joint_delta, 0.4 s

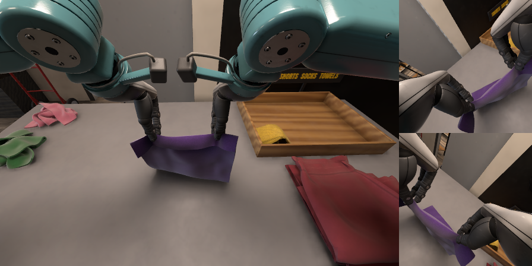R joints 119 27 -81 118 84 -94 93, 443 -41 1049, -16 10 -98, 99 0 -16, 0, tips 16 36 125, 22 50 125, 4 49 125. L joints 125 39 -86 124 88 -89 88, 440 100 1050, -16 -9 -98, -99 -1 16, 0, tips 16 -36 125, 22 -50 126, 3 -51 125. Torso joints 222. Base. Head 0 43. Camera 188 0 1281, 73 0 -68, 0 -100 0

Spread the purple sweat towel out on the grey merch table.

R573496551474600453492500t503535483i496477488m501491495 L565477558458602441490500t504466484i496523488m502509495 B500500500
